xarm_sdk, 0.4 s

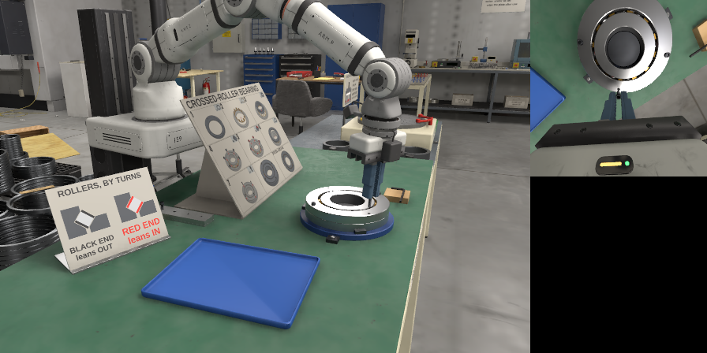R 746 -71 99, -7 3 -100, 37 93 0, 9. Base. Camera 1012 -834 389, -54 78 -31, 83 56 -1
arm.set_servo_cartesian([746.2, -71.2, 99.5, 179.9, -4.1, 158.3])
arm.set_gripper_position(66)
base.move(0.0, 0.0, 0.0)

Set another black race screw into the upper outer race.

arm.set_servo_cartesian([747.0, -71.7, 82.6, 180.0, -4.2, 158.3])
arm.set_gripper_position(0)
